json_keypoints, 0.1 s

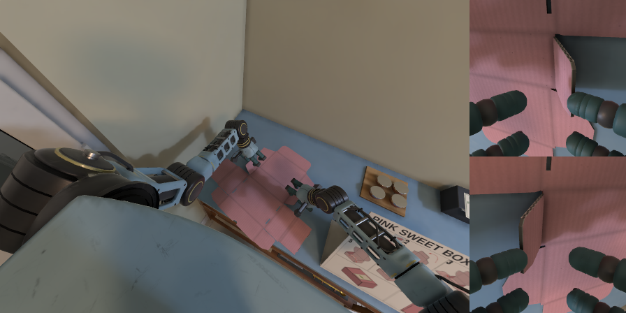R 465 -59 59, 28 32 -91, 14 92 37, 27, tips 19 -21 107, 19 22 109, -19 22 109, -19 -23 109. L 520 162 60, 9 -41 -91, 30 88 -37, 27, tips 19 21 107, 19 -22 109, -19 -22 109, -19 22 109. Base. Head 30 58. Camera 112 34 776, 46 27 -85, 50 -87 0
{"right": {"points": [431.8, -97.9, 167.7, 461.7, -80.7, 50.3, 468.3, -37.4, 67.8], "thumb": [18.6, -21.2, 107.3], "index": [18.6, 22.2, 108.7], "middle": [-18.6, 22.2, 108.5], "ring": [-18.6, -22.6, 109.1]}, "left": {"points": [508.6, 211.0, 169.1, 526.9, 182.3, 51.7, 512.9, 141.3, 68.7], "thumb": [18.6, 20.6, 107.3], "index": [18.6, -22.1, 108.8], "middle": [-18.6, -22.1, 109.1], "ring": [-18.6, 22.3, 109.0]}, "base": [0.0, 0.0, 0.000], "head": [0.525, 1.014]}

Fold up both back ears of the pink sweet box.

{"right": {"points": [435.3, -81.9, 172.8, 468.1, -52.1, 59.0, 473.3, -12.4, 79.9], "thumb": [18.6, -19.3, 107.4], "index": [18.6, 22.1, 109.2], "middle": [-18.6, 22.5, 108.7], "ring": [-18.6, -22.2, 109.3]}, "left": {"points": [503.6, 194.8, 173.0, 518.7, 154.1, 58.8, 504.9, 116.4, 79.3], "thumb": [18.6, 19.2, 107.4], "index": [18.6, -22.1, 109.0], "middle": [-18.6, -22.3, 109.2], "ring": [-18.6, 22.2, 109.2]}, "base": [0.0, -0.1, 0.000]}
